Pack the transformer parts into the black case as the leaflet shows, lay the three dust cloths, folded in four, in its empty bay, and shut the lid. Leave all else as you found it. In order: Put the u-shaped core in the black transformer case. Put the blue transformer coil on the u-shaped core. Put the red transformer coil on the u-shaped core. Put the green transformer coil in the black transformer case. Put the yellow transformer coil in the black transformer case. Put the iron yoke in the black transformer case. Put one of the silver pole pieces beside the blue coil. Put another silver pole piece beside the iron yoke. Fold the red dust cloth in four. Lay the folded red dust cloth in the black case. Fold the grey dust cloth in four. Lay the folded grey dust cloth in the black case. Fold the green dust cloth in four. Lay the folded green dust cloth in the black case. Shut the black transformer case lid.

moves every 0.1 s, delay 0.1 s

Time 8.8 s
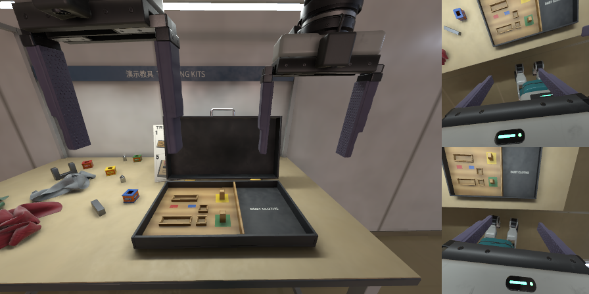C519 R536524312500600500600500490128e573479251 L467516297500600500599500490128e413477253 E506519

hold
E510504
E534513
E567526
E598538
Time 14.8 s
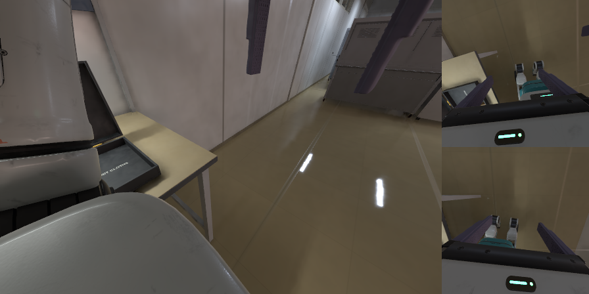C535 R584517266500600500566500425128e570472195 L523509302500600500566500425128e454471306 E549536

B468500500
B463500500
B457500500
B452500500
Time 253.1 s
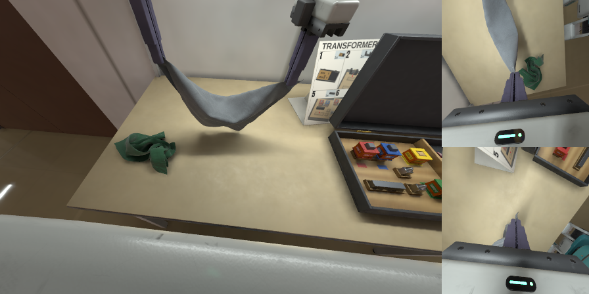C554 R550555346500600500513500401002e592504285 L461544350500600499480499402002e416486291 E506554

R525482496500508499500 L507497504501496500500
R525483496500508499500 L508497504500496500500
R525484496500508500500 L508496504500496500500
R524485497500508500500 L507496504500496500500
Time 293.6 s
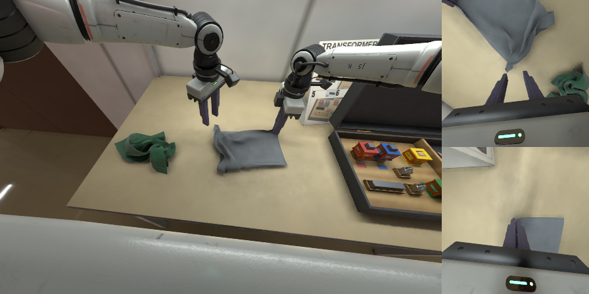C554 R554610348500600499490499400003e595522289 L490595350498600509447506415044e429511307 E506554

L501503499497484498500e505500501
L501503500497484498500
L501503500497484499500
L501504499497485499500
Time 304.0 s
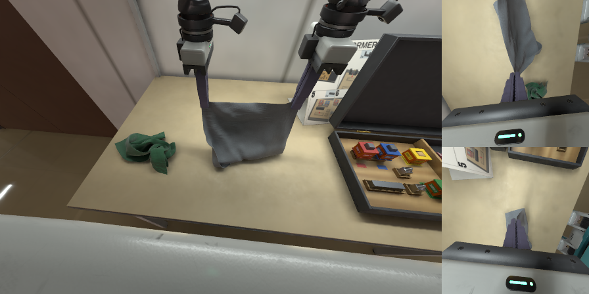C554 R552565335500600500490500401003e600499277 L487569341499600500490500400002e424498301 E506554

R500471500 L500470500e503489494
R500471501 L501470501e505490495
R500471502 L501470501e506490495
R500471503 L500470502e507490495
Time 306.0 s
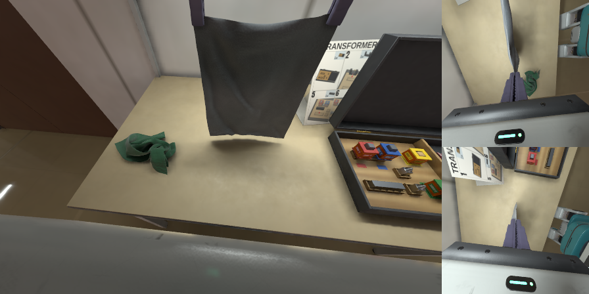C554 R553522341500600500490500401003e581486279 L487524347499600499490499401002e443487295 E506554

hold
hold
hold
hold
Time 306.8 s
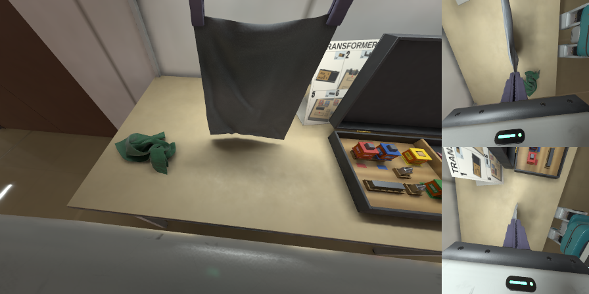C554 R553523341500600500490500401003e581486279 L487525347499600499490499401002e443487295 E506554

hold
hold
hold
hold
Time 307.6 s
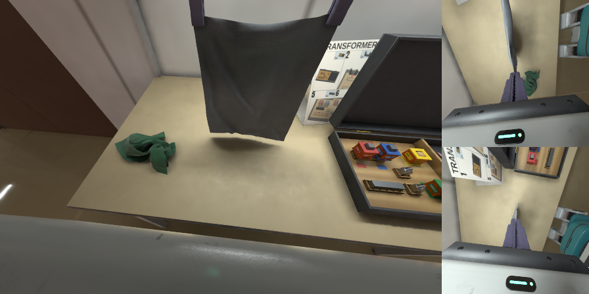C554 R553523341500600500490500401003e581486279 L487525347499600499490499401002e443487295 E506554

hold
hold
hold
hold
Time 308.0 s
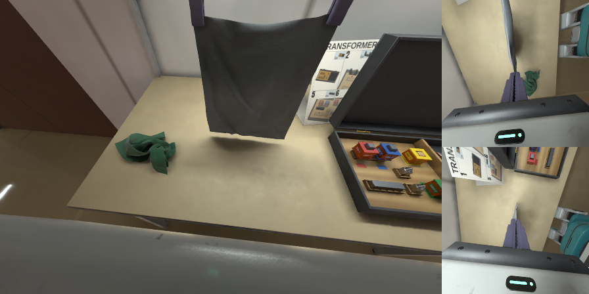C554 R553523341500600500490500401003e581486279 L487525347499600499490499401002e443487295 E506554

hold
hold
hold
hold
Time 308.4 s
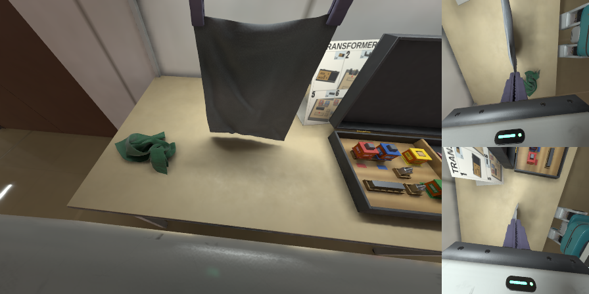C554 R553523341500600500490500401003e581486279 L487525347499600499490499401002e443487295 E506554

hold
hold
hold
R500505496 L499504496501500499500e490495498
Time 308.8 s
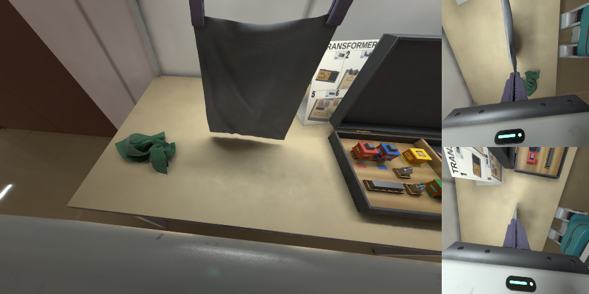C554 R553523341500600500490500401003e581486279 L487525347499600499490499401002e443487295 E506554

R500511492500500501500 L499510491
R500515487 L498514486
R500518484 L498517484
R499520483 L498518482
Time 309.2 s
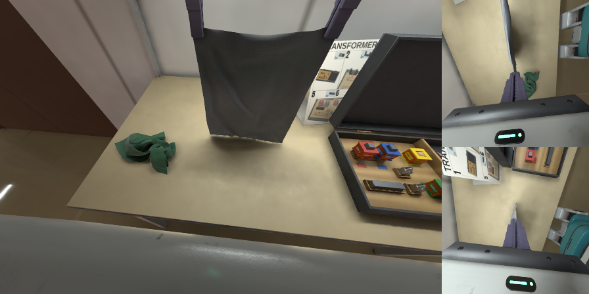C554 R553529336500600500490500401003e590488276 L487530342500600501490501401002e433486294 E506554

R498520482e521503489 L498519481
R498520481e518502489 L498519481
R499519481 L498519482
R499519482 L498518482
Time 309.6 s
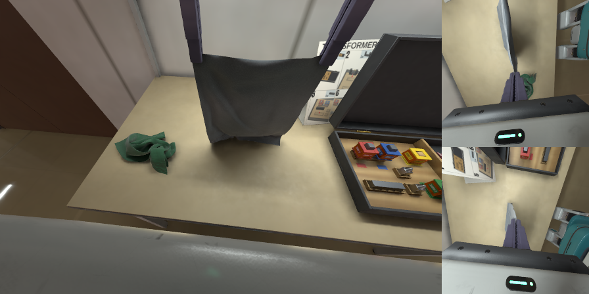C554 R552538328500600500490500401003e599489271 L486539333500600500490500401002e424487294 E506554

R498519482 L498518482e485500496
R498519481 L498519481500500500500
R498519481 L498519481
R498519481 L498519482
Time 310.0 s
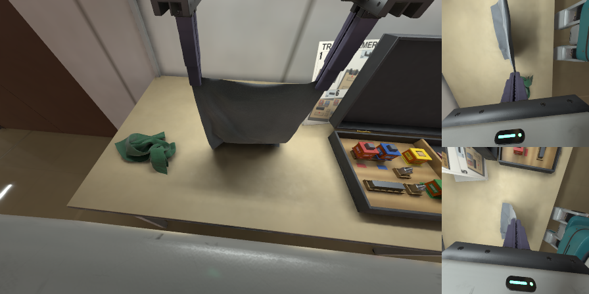C554 R552546319500600500490500401003e605492268 L485548325500600501490501400002e417487292 E506554

R498519481 L498518482
R498518481 L498518482
R498518481 L499518481e492501497
R498518481 L499518481e492501497
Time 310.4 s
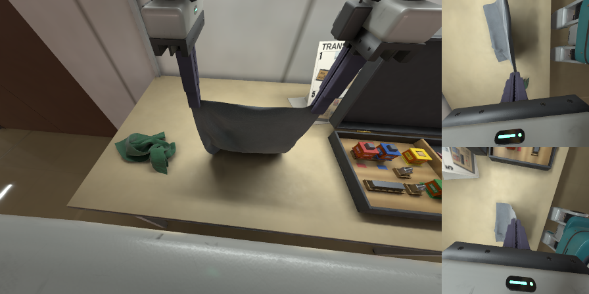C554 R551555311500600500490500401003e610494265 L484556317500600501490501401002e413489291 E506554

R498518481 L498518481e492502498
R498519481 L498518481e493503499
R498519481 L498518482e494502499
R498518481 L498518482
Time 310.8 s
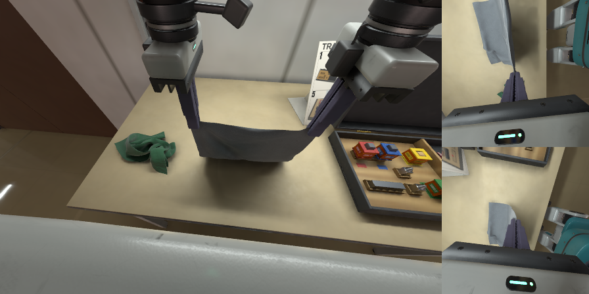C554 R550563302500600500490500401003e614497262 L483564308500600501490501400002e410489291 E506554

R498518481 L498518481
R498518480e506503494 L498518480
R498518480e506502494 L498518481
R498518480 L498518481
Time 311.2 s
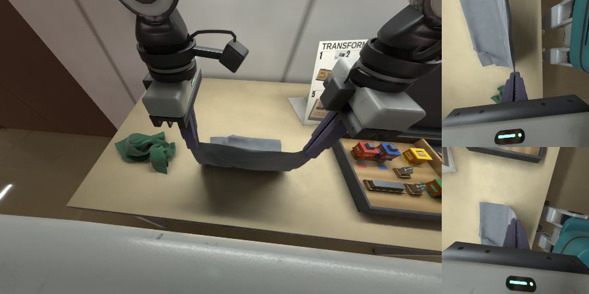C554 R549571293500600500490500401003e616498260 L482572300500600501490501401002e409491291 E506554

R498518481 L498518481
R498518481 L498518481
R499517480 L498517481
R499516482 L499516482e502499501
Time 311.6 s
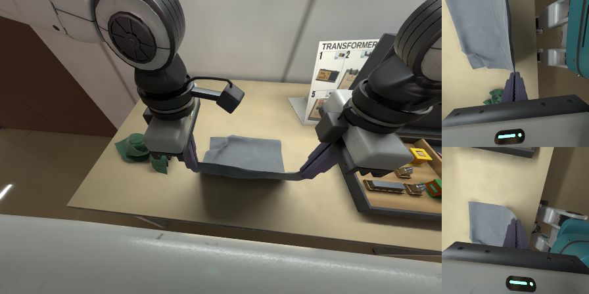C554 R548579285500600500490500401003e618501259 L482580291500600501490501400002e409492292 E506554

R498515484 L499514484e503498501
R498512487 L498511487e502500501
R499508491 L499508490e501501502
R500504495 L500504495e501500501
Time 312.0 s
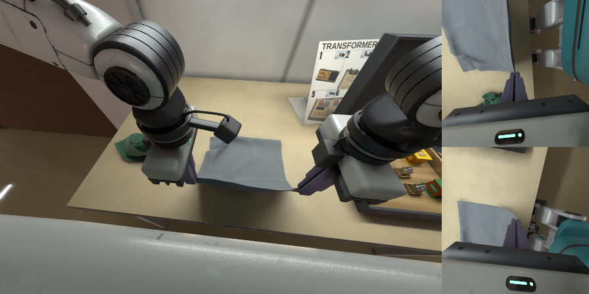C554 R547585279500600500490500401003e619502260 L481585285500600501490501400002e411491292 E506554

Le500499500
hold
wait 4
B499500500
B490500500
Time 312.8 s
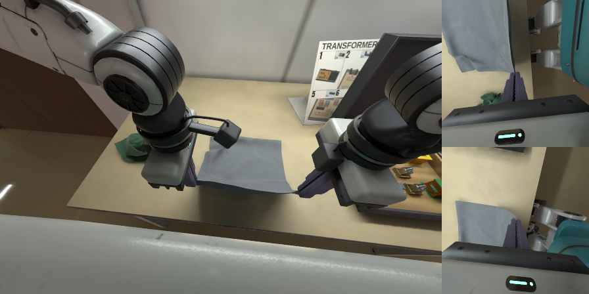C554 R547585278500600500490500401003e619502259 L481585285500600500490500400002e411491292 E506554

B476500500
B463500500
R500499498501500500500 B459500500
B465500500
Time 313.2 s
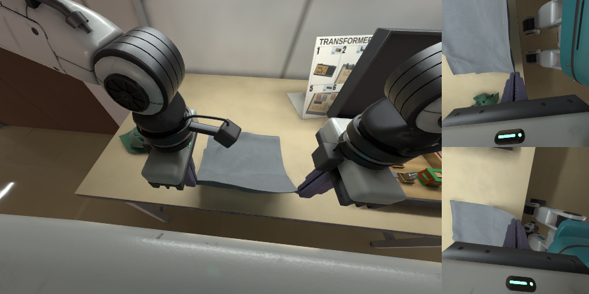C554 R547585279500600500490500400003e619503260 L481585285500600501490501400002e411491293 E506554

B481500500
hold
R500501502
L500501501
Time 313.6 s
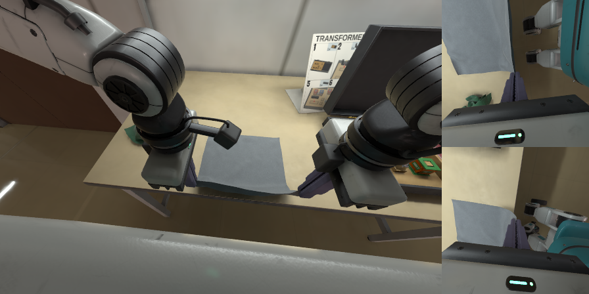C554 R547585278500600500490500401003e619502259 L481585285500600500490500401002e411491292 E506554

hold
hold
hold
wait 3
R501500506 L501500506
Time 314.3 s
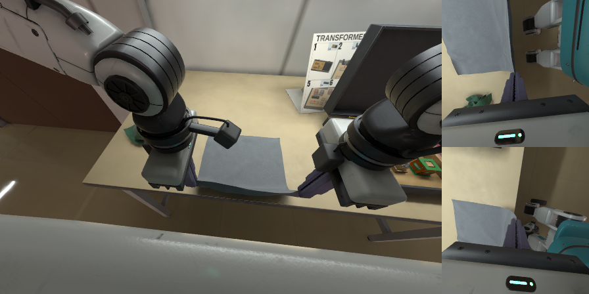C554 R547585278500600500490500400003e619502259 L481585285500600500490500400002e411491293 E506554

R502500513 L502500513
R503501519 L502501520
R503501524 L503501524
R503500526 L503501525
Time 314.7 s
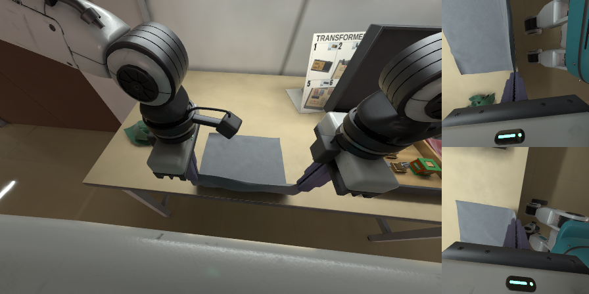C554 R548585285500600500490500400003e618504261 L482586292500600500490500400002e411494294 E506554

R504501526 L504501526
R504501526 L504501526e505503504
R503501526 L504501526500500500500e505503504
R503502526 L503502525e505505505
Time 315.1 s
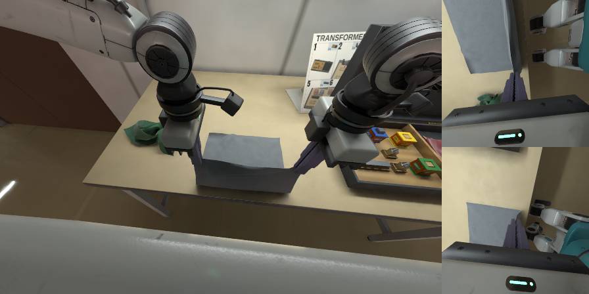C554 R550586296499600500490500400003e616505265 L484586303500600500490500401002e413496296 E506554

R503504526 L503503525e505506505
R503505525 L504505525e506507506
R504507524 L504507525e507507506
R504510524 L503509524
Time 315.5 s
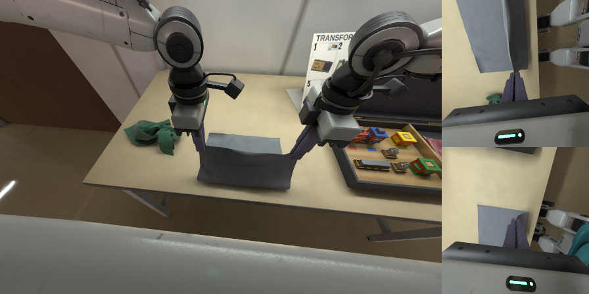C554 R551587308500600500490500400003e614507269 L485588314500600499490499400002e415499299 E506554

R503511524e491503511 L503510523
R502512522 L503512523
R502513521 L503513522
R503515521 L503514521
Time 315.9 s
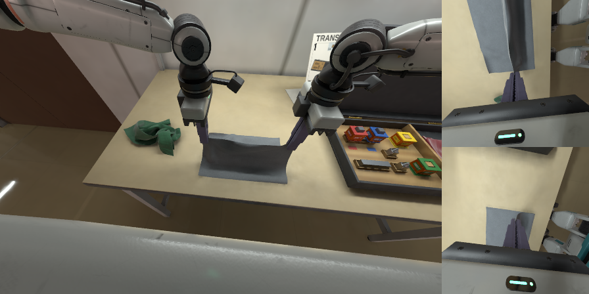C554 R553593318500600500490500400003e611509274 L486593325500600499490499400002e419504302 E506554

R503517520 L503516520
R503518518 L503518518
R502519517 L502519516
R501521514 L502521514e509510505
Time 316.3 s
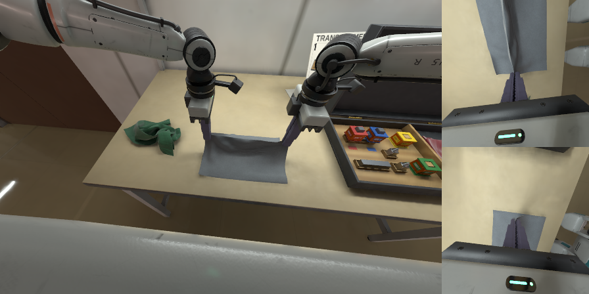C554 R554600326500600500490500401003e607514278 L488600333500600499490499400002e422510305 E506554

R502523511 L502523512
R501522507 L501522508
R500520504 L500520504
R500516502 L500516501
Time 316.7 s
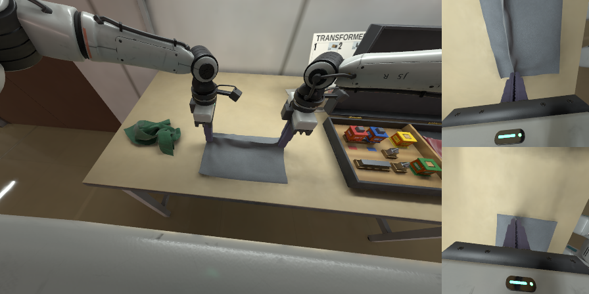C554 R554610331500600500490500400003e605519281 L488610337500600500490500400002e425516307 E506554

R501512501 L500512501
R501506501 L500508500
R500503500
hold
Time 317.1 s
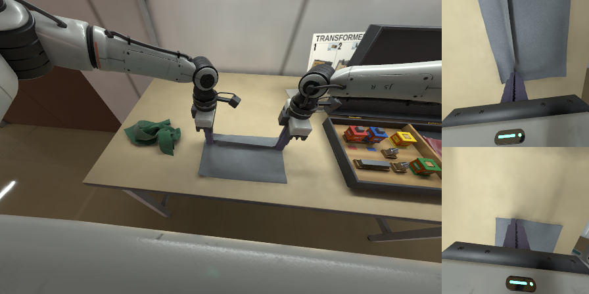C554 R554614331499600500490500400003e605521282 L488614338500600500490500400002e426517308 E506554

hold
hold
hold
hold
R499500501500499499500 L498501498500499500500
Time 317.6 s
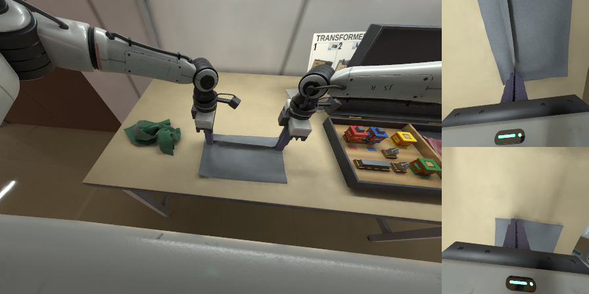C554 R554614331499600500490500400003e605521282 L488614338500600500490500400002e426517308 E506554

R498501502500498499500 L496501498500498500500
R498502502500498500500 L495502498500498500500
R499502502500498500500 L496502497500498500500
hold
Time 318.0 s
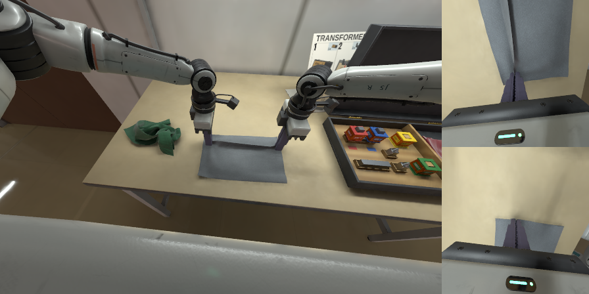C554 R554615332500600500493500400003e604521283 L487615337501600500493500400002e424517308 E506554

L498501499
hold
R500500500
hold
R500501500
hold
R500502500
hold
R501502500
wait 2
R500502501500500500540 L499501501499500501540
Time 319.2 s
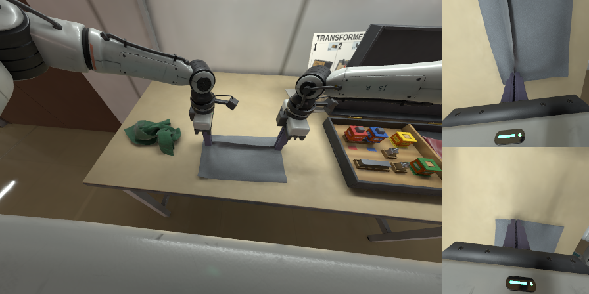C554 R554615332500600500494500400003e604521283 L487615337501600500493500400002e424517308 E506554

R501502506500500500540 L499501505499500501540
R502502511500500500540 L499501510500499500540
R502502512499500500540 L499501513500499500540
R501502511499500500531 L500500512500500500527
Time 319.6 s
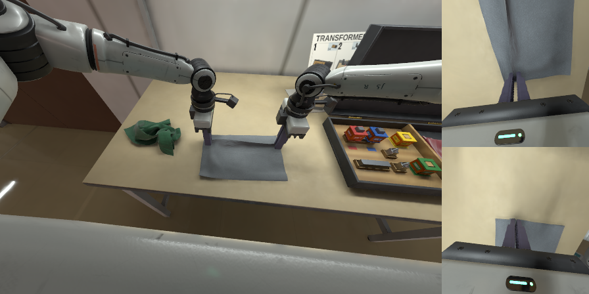C554 R554615335500600500494500400026e603522284 L487615340500600500494500400030e425519308 E506554

R501502507 L501500507
R500502503
R500502501 L500500501
L500500501
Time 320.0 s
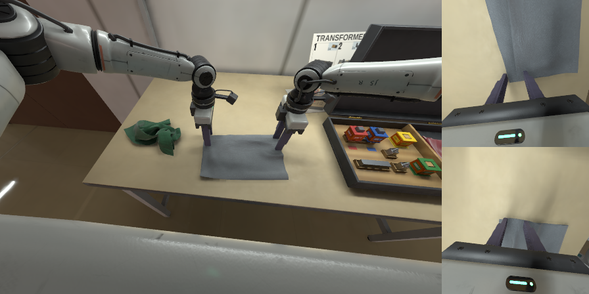C554 R554615338500600500494500400045e602523285 L487615342500600500494500400046e426519308 E506554

hold
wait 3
R500492499501499500500 L500491501500503500500
R499482498501497500500 L501481501500505500500
R497477495500493500500 L502478501501509501500
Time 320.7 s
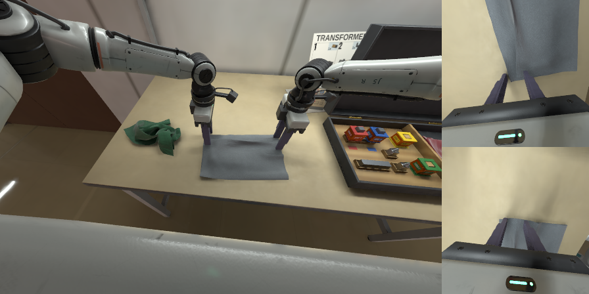C554 R554611337500600501496501400046e602521284 L487611343500600500490500400046e425518308 E506554

R497480492500488500500 L502481501500512501500
R498486490500486500500 L502486502500514500500
R497489489500485500500 L502490502500514500500e501495499
R496491487500485500500 L502492501500514500500e502495499
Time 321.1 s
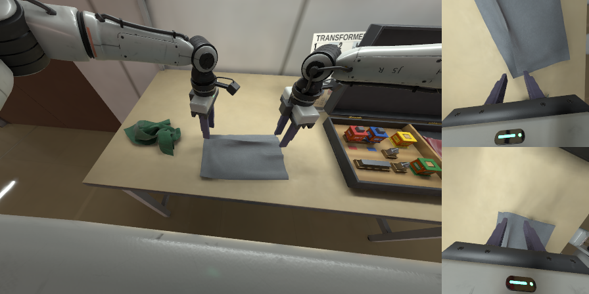C554 R553604333500600501516501401046e605517281 L488604343500600500470500405046e425515307 E506554

R497493486500485500500 L503493501500514500500
R497494486499484500500 L504494501500514500500
R497495485499484500500 L504495500500514500500
R496496485500485500500 L504495500500514500500
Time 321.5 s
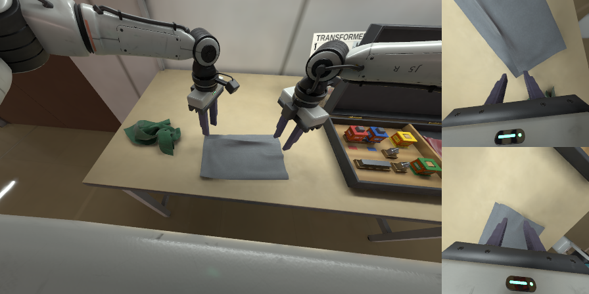C554 R551601326500600501539501408046e607516279 L489601343500600500450500413046e426514307 E506554

R496496485500485500500e503495496 L504496500500514500500
R497497485499485500500 L504497500500514500500
R497498485500485500500 L504498500500514500500
R496499485500485500500 L505499500500514500500
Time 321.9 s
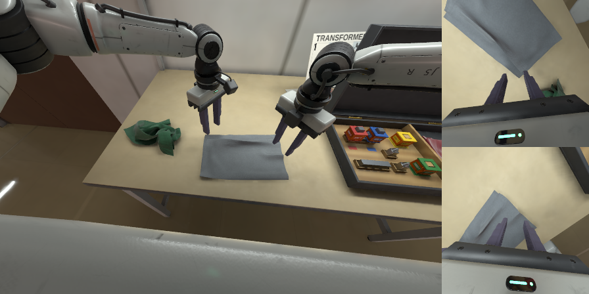C554 R550600320500600501560501420046e610515277 L491600344500600500432500426046e427515308 E506554

R496499486500485500500 L505499499500514500500
R496500488499485500500 L505500499500514500500e504498500
R496501489499485500500 L506500499500514500500
R494501488500485500500 L507500499500513500500
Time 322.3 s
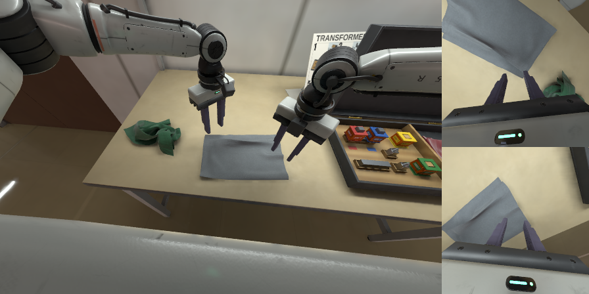C554 R548600314499600500577501436046e611515276 L493599343500600500418500443046e429515308 E506554

R492501489500485500500 L508501499500513500500
R490500490500485500500 L509501498500514500500
R489501490500485500500 L510501498500514500500
R487501491500485500500 L511501498500514500500
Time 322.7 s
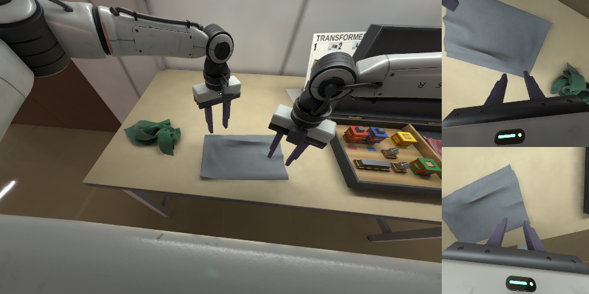C554 R544600309499600501590501456046e610515277 L497600342500600500408500462046e432517309 E506554

R486501492500484500500e490496507 L513501498500514500500
R485501493500484500500 L514501497500514500500
R483501493500485500500 L516501496500514500500
R480502493499485500500 L519502496500514499500e515500500
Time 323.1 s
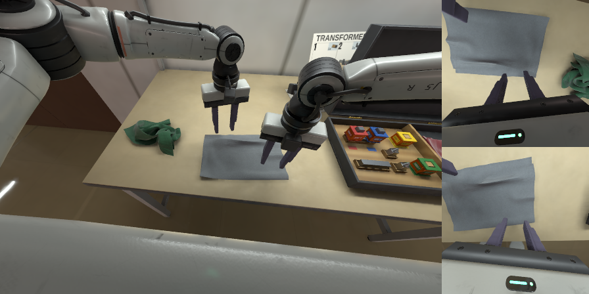C554 R537601306500600501598500478046e605514280 L504600341500600500402500483046e437519309 E506554

R478504495500486500500 L522504495500513499500e518501500
R473506498500489500500 L526506494501509500500
R469508500500492500500 L528508492501506500500
R472508502500494500500 L524508493500504500500
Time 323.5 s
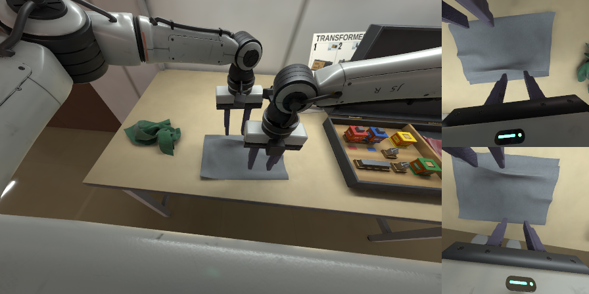C554 R525603305500600500600500496046e595516287 L515603338500600500400500498046e447520309 E506554

R479506502500496501500 L518506495500503500500
R489503501 L511503497
R497501500
hold
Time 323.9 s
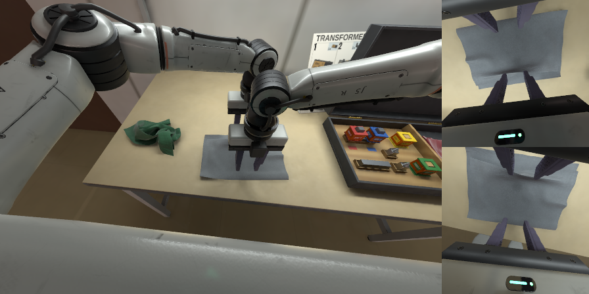C554 R519605305500600500600500500046e590517290 L520604337500600500400500501046e452522309 E506554

L499500500
hold
hold
R500507499502500500500 L500506496499500500500
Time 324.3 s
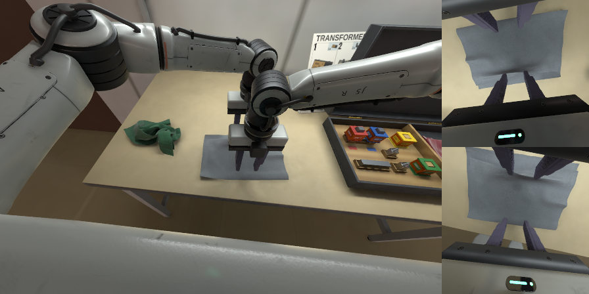C554 R520605305499600500600501500046e591517290 L520604337500600500400500501046e452522309 E506554

R499513499504501499500 L500513492497501500500
R499516499504501499500 L500516491497501500500
R499516499503501500500 L500516493498501500500
R499516499 L500516495e501505500
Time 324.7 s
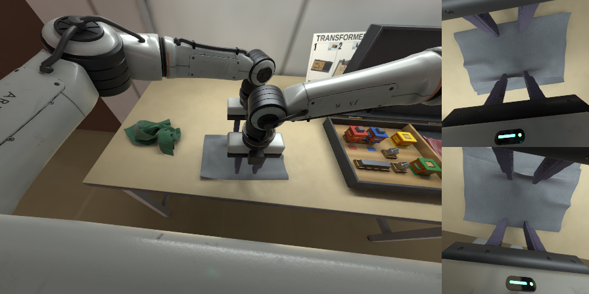C554 R519611305500600505600500498046e589519291 L520611333500600497400500502046e452526309 E506554

R499515499501500500500 L500516497
R500509500 L499510498
R500503500
hold
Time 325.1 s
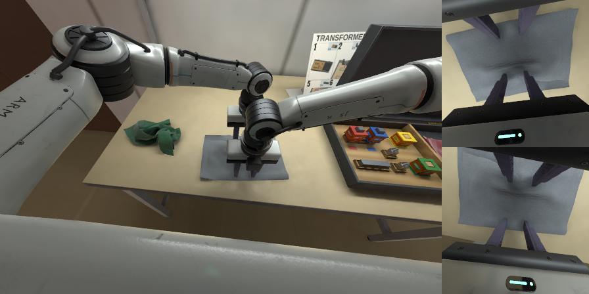C554 R519615305500600506600500498046e589521292 L520615333500600497400500502046e452528309 E506554

hold
hold
hold
L500500501
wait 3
L500502501
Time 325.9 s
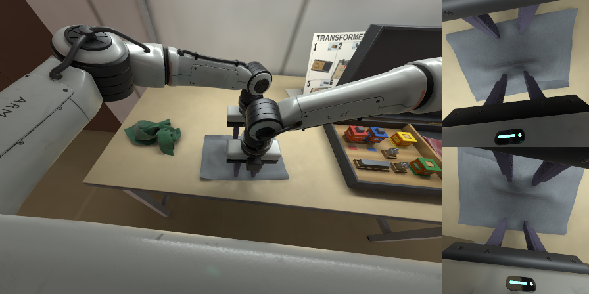C554 R519615305500600506600500498046e589521292 L520615333500600497400500502046e452528309 E506554

R500502500 L500503501
R500503500 L500504500
L500505500
L500505500
